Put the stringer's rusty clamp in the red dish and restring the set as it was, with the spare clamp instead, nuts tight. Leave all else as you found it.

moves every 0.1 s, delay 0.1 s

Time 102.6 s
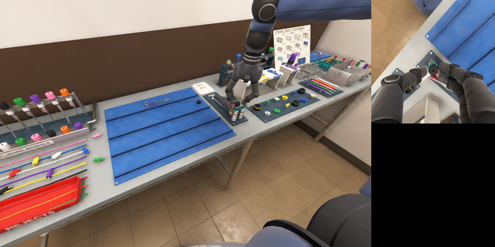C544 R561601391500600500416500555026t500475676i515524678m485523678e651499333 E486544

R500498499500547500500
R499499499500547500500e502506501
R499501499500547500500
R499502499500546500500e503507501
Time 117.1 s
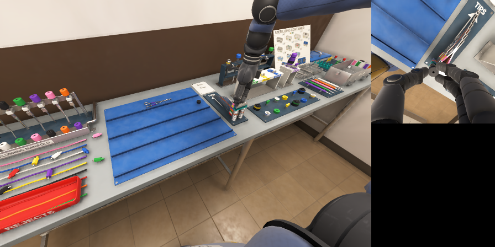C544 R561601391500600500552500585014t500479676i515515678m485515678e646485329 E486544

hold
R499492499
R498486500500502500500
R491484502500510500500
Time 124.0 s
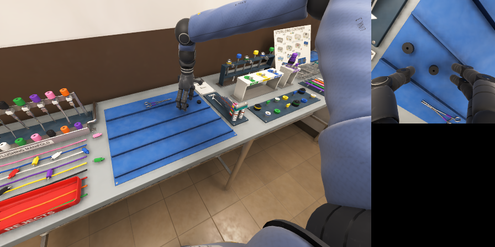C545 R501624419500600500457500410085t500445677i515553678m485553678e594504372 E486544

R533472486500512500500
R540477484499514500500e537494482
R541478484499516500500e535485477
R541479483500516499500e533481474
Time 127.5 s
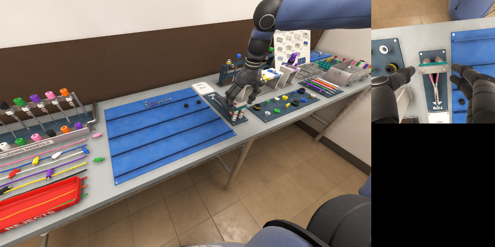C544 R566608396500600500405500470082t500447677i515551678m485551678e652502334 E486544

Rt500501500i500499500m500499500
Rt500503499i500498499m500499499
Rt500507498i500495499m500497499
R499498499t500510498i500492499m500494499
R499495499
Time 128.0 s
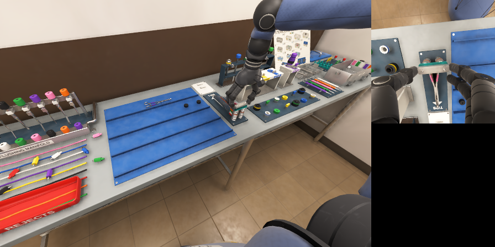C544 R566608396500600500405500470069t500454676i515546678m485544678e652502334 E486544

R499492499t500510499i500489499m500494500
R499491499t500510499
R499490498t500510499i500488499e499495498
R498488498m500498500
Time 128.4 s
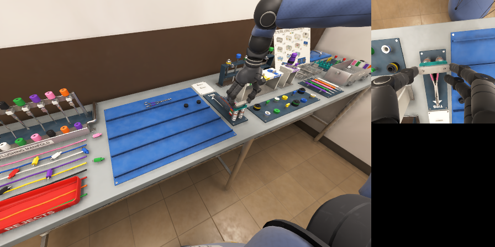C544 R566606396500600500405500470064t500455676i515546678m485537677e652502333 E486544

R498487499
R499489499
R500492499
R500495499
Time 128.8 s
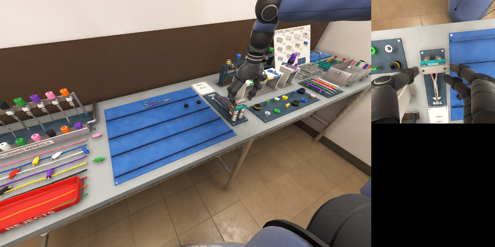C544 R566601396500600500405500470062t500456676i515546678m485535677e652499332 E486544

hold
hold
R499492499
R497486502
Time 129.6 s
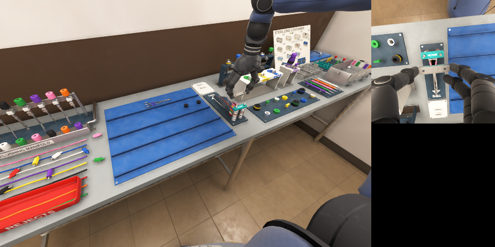C544 R562596404499600500405499470062t500456676i515546678m485535677e645495337 E486544

R477510545e464501531
R478513545e464504530
R478515545e463507530
R478515545501501500500e462509530
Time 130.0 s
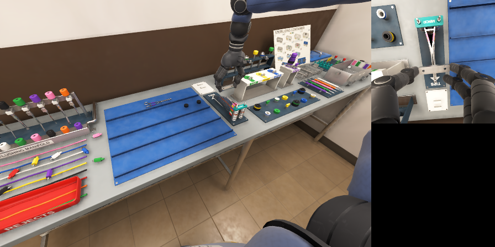C545 R551602427500600498405499470062t500456676i515546678m485535677e623493353 E486544

R477515544e461511529
R477516544e459512528
R478516545e457514527
R478515545502501500500e455517526
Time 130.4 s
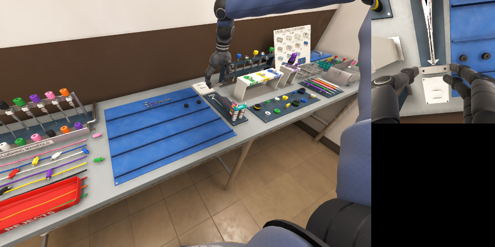C545 R542609444500600498404499471062t500456676i515546678m485535677e609496362 E486544

R478515545e453520525
R478515544e452522524
R482515537e456522521
R486516527
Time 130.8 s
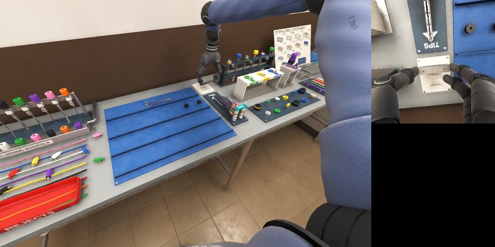C545 R531617467499600498404499472062t500456676i515546678m485535677e583505375 E486544

R492517516
R496516508
R498512503
R499508500
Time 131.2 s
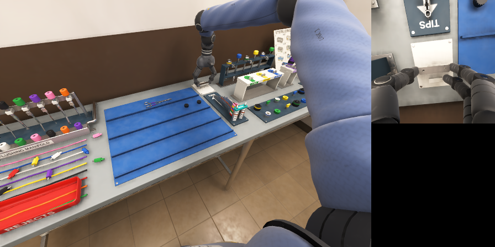C545 R528625473500600499404499472062t500456676i515546678m485535677e578510377 E486544

hold
R500499498
hold
hold
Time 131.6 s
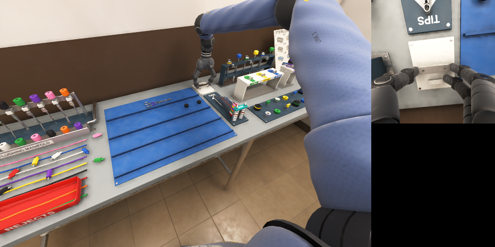C545 R528627474499600499404499472062t500456676i515546678m485535677e578512378 E486544

hold
R499500499
R499502499
R499503498
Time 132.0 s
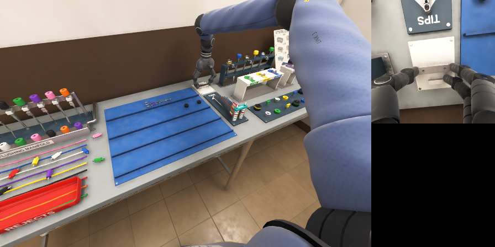C545 R528628474499600499404499472062t500456676i515546678m485535677e578512378 E486544

R500502498
R500498498
hold
R499498499
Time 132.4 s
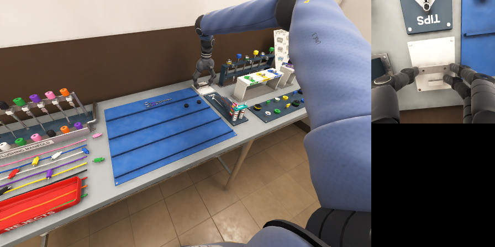C545 R528628474499600499404499472062t500456676i515546678m485535677e578513378 E486544

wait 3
Rt500507500i500490499
Rt500502500i500497500
Rt500499500i500501500m500501500
Rt500498500i500502500m500503500
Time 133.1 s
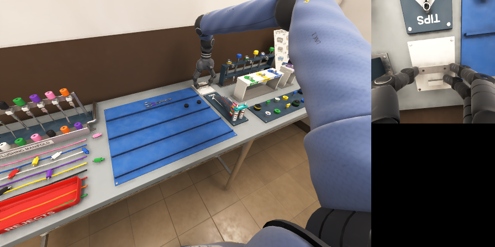C545 R528628474499600499404499472063t500455677i515547678m485535677e578513378 E486544

Rt500497500i500503500m500504500
Rt500496500i500504500m500505500
Rt500491500i500509500m500515501
Ri500506500m500514501
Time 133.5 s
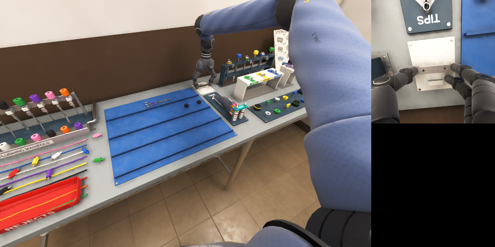C545 R528628474499600499404499472071t500452677i515551678m485540677e578513378 E486544

Rt500495500i500501500
Rm500505500
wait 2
R500497498
R500492498
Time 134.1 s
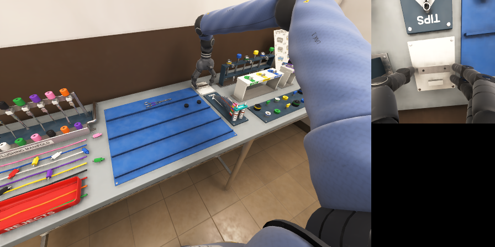C545 R528628474499600499404499472086t500445677i515554679m485553678e578513378 E486544

R501485497
R504476488
R509470478
R515472467
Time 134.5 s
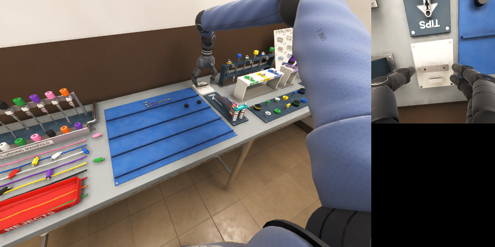C545 R530621470500600500404500472086t500445677i515554679m485553678e585506375 E486544

R519479457e542484482
R521483454e543485480
R520483454e541488479
R520483454499499500500e541492478
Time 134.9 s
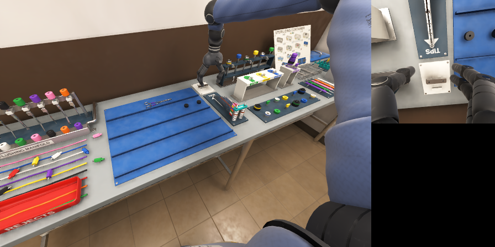C545 R538612453500600501404500472086t500445677i515554679m485553678e606498365 E486544

R520483454e539493477
R521482454e538495477
R521482454e537496476
R520483454e535497475
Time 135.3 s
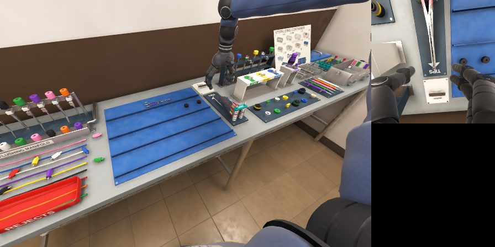C545 R547605435500600501404500471086t500445677i515554679m485553678e620495356 E486544

R520483454e535499474
R521485454e534502474
R521489453e534505474
R521497453499499499500e534509474
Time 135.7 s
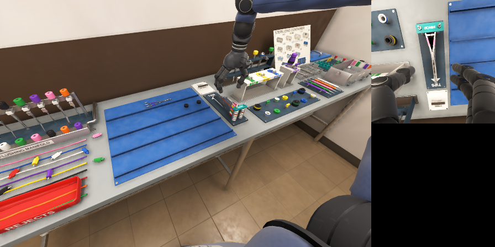C544 R556598416499600501404500471086t500445677i515554679m485553678e637494343 E486544

R520503456e531513477
R514510467e523515485
R508515480e514513493
R503513491
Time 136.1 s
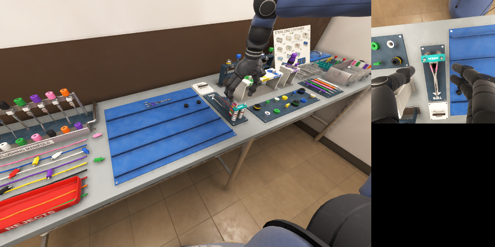C544 R565600398500600502405500470086t500445677i515554679m485553678e651499333 E486544

R500508497
R499503499
hold
hold
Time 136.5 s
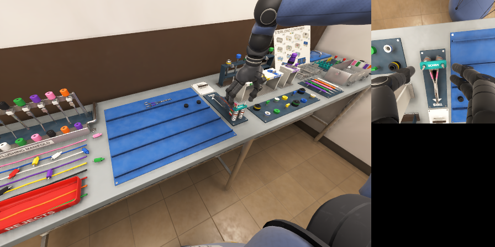C544 R566605396500600501405500470086t500445677i515554679m485553678e652501333 E486544

hold
hold
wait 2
R499503498
R499508498
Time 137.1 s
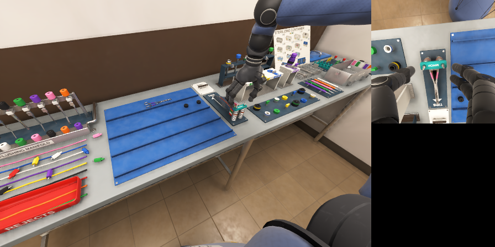C544 R566605396500600500405500470086t500445677i515554679m485553678e652501333 E486544

R499512499
R499512499499500501500
R499509499
R499506499
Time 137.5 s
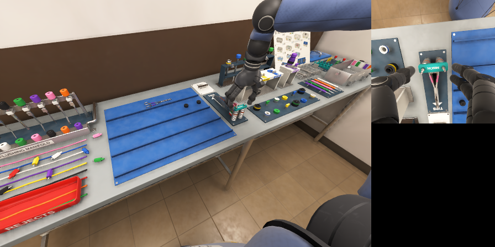C544 R566610396500600499405499470086t500445677i515554679m485553678e652504335 E486544

hold
hold
hold
Rt500508500i500492500m500492500
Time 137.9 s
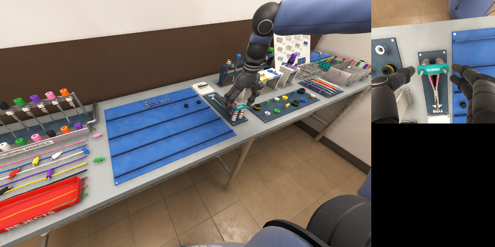C544 R566612396499600499405499470086t500445677i515554679m485553678e652505335 E486544

Rt500512500i500489500m500488500
Rt500512500i500488500m500488500
Rt500502500i500498500m500498500
Rt500504499i500496499m500499499
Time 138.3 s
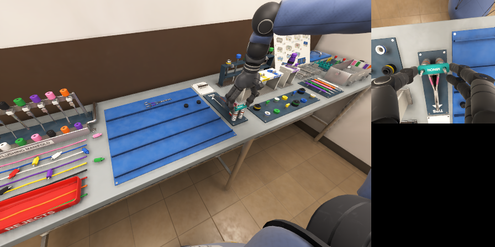C544 R566612396499600499405499470069t500454677i515546679m485543678e652505335 E486544

Rt500508498i500493498m500497499
R499497499t500509498m500495499
R499494499t500511499i500490499m500494500
R499492498i500489499m500495500
R499491498e500496498
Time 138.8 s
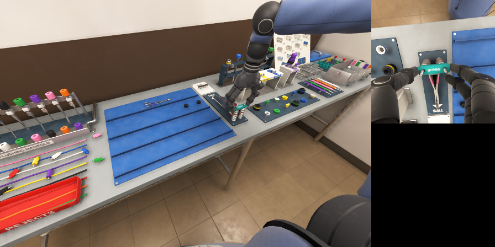C544 R566611396499600499405499470065t500455676i515546678m485539677e652504334 E486544

R498491498
R498490498i500488499
R499490499
R499490499
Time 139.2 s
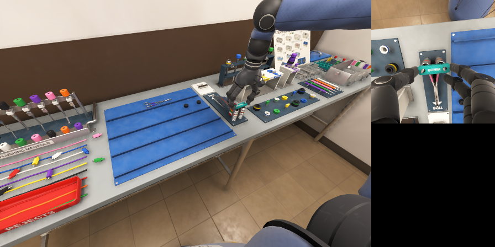C544 R566607396499600499405499470063t500456677i515546678m485536677e652502333 E486544

R499490499
R499488499
R499487498
R499490498
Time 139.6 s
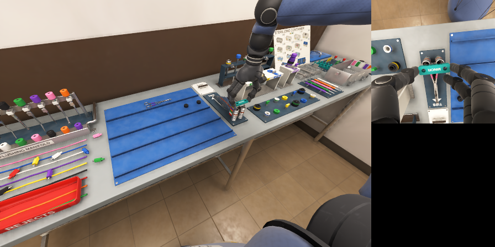C544 R566604396499600500405499470062t500456677i515547678m485536677e652501333 E486544

R499494499
hold
hold
hold
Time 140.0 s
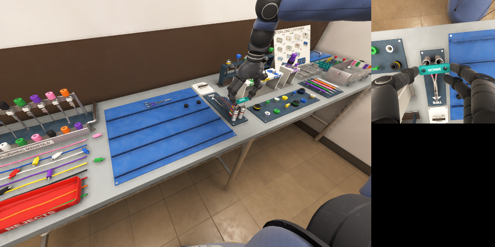C544 R566601396499600499405499470062t500456677i515547678m485536677e652500333 E486544

R499492499
R498486502
R492486515e487489507
R485490529
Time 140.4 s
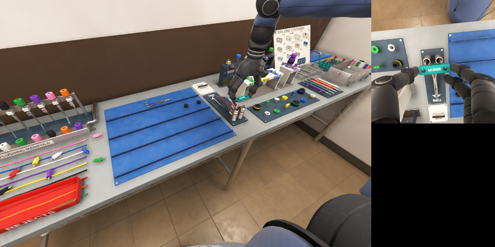C544 R565598398499600500405499470062t500456677i515547678m485536677e651499333 E486544

R479497540
R477504545e466495529
R477509545e464497530
R478511544e465502529
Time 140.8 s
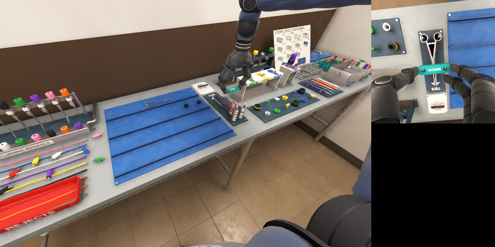C545 R555599418500600498405499470062t500456677i515547678m485536677e633493346 E486544

R478512544502501500500e464505529
R478513544e462507529
R478513545e461509528
R477513545e459512528
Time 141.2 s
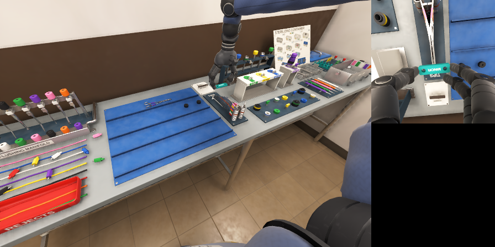C545 R545605439499600498404499471062t500456677i515547678m485536677e615495359 E486544

R478513544e458513527
R478513544e455515527
R478513545e452517526
R478513545e449520525
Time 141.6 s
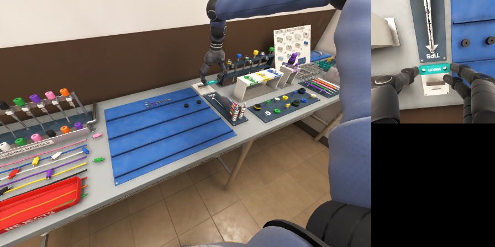C545 R536611456499600498404499471062t500456677i515547678m485536677e600498367 E486544

R478513544e446523524
R478513543e443526522
R482514536e449527518
R487515526
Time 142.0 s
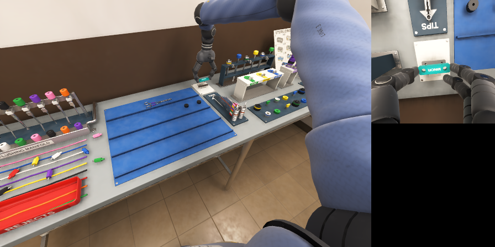C545 R527617476499600498404499471062t500456677i515547678m485536677e576507377 E486544

R492516516
R496516508
R499513502501501500500
R500507499
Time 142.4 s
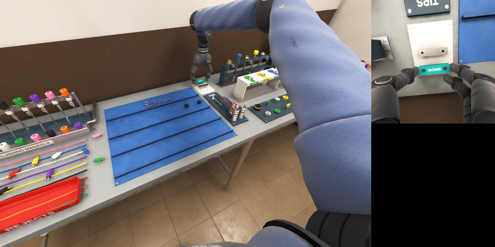C545 R524625483499600499404499471062t500456677i515547678m485536677e565515381 E486544

R500502498
hold
hold
R499499499
R499501499
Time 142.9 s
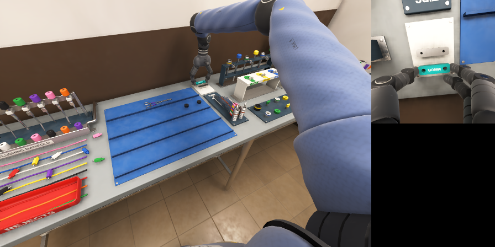C545 R524627483499600499404499472062t500456677i515547678m485536677e565517381 E486544

R499502498
R500503498
R500502498
hold
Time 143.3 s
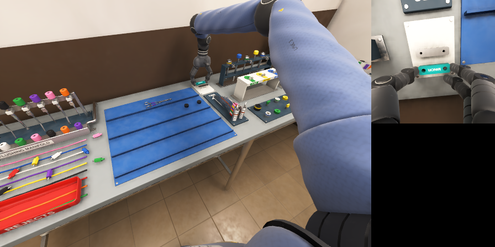C545 R524628483499600499404499472062t500456677i515547678m485536677e565517381 E486544

R499498498
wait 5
Rt500507499i500491499
Rt500502500i500497500
Rt500499500i500501500m500501500
Rt500497500i500502500m500503500
Rt500496500i500503500m500504500
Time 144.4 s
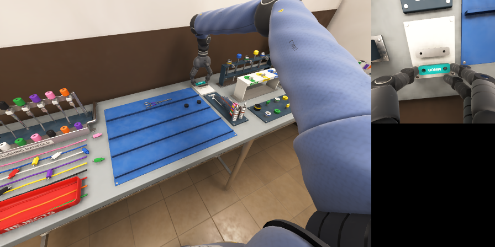C545 R524628483499600499404499472065t500455677i515548678m485536677e566518381 E486544

Rt500496500i500504500m500506500
Rt500491500i500509500m500515501
Ri500505500
Ri500501500
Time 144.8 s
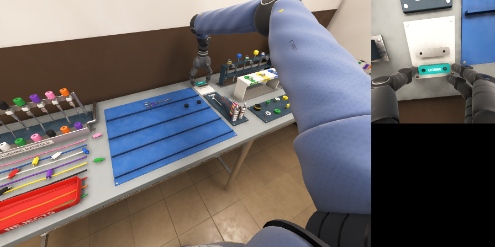C545 R524628483499600499404499472080t500448677i515554679m485546678e566518381 E486544

Rm500504500
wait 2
R500497499m500501500
R500494499
R499490498
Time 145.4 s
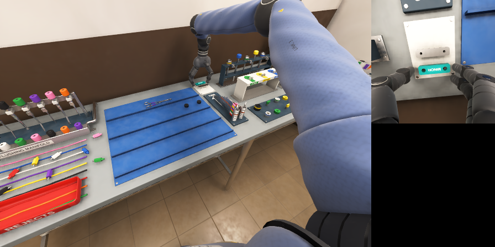C545 R524628483499600499404499472086t500445677i515554679m485553678e565517381 E486544

R499487498
R500486498
R500488498
R500492498
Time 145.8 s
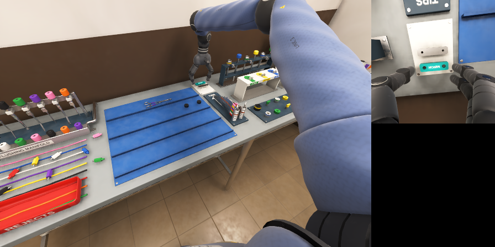C545 R524624483499600499404499472086t500445677i515554679m485553678e565515381 E486544

hold
R499498499
hold
hold
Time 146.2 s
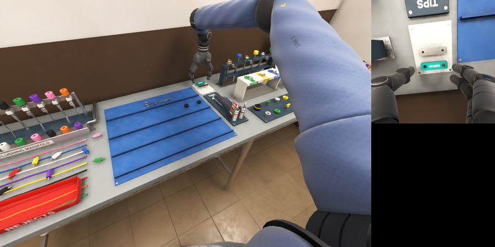C545 R524622483499600499404499472086t500445677i515554679m485553678e565514380 E486544

R500498498
hold
R500498498
R500498497
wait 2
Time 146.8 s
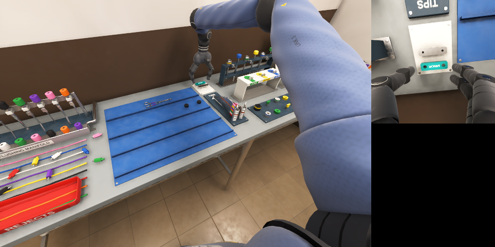C545 R524622483499600499404499472086t500445677i515554679m485553678e565514380 E486544

R499498498t500501500m500499500
R499493498t500509500i500491500m500491500
R500486497t500512500i500489500m500488500
R504477489500499500500t500512500i500489500m500488500
R509473479t500512500i500488500m500488500
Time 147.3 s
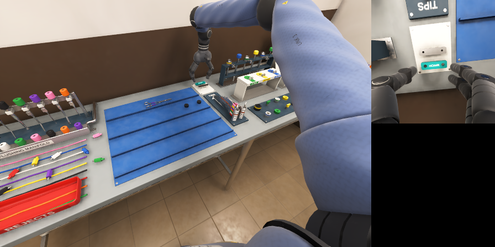C545 R524618482499600499404499471069t500454677i515546679m485544678e568510379 E486544

R514476468500498500500t500512500i500487500m500488500
R519484459500497500500t500507500i500492500m500494500e545481485
R521488455499497500500t500504499i500496499m500496499e547484483
R520488454499498500500t500504500i500496500m500496500e545488483
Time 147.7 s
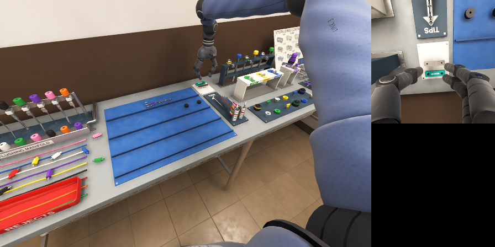C545 R532609467499600500405500468046t500466677i515534679m485533678e589500371 E486544

R519488455499498500500t500504499i500497499m500497499e543489481
R520489455499497500500t500507498i500495499m500495499
R521489454499497500500t500502500i500498500m500499500
R521488454499497500500t500499501
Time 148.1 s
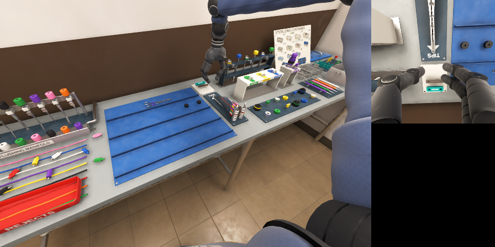C545 R540605450500600501406500465037t500470676i515530678m485530677e606496364 E486544

R520488455e535495478
R520488455498498499500e532495478
R520489455498497499500t500499500e534499477
R520491455499497500500e535502476
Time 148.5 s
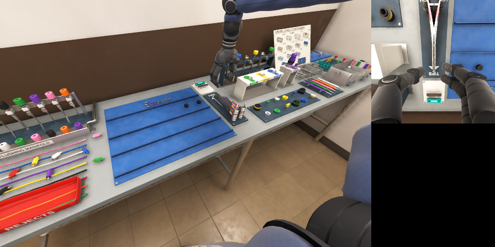C545 R550600428500600501408500461038t500470677i515530678m485530678e628493350 E486544

R521495454499497500500e536505475
R521500455498497500500e534509477
R517508462498498500500e527512483
R512515471499498499500
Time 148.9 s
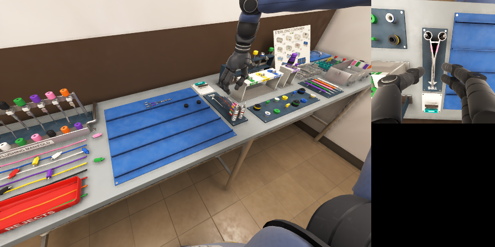C544 R558599412499600501410500457038t500469677i515530678m485530678e640494341 E486544

R507520483499499499500
R503520492
R500515497
R499507499
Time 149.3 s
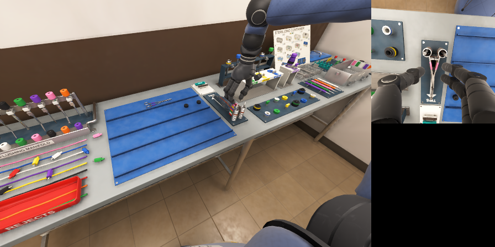C544 R562607403500600500410500455038t500469677i515530678m485530678e646500338 E486544

R499501499
R499499498
hold
hold
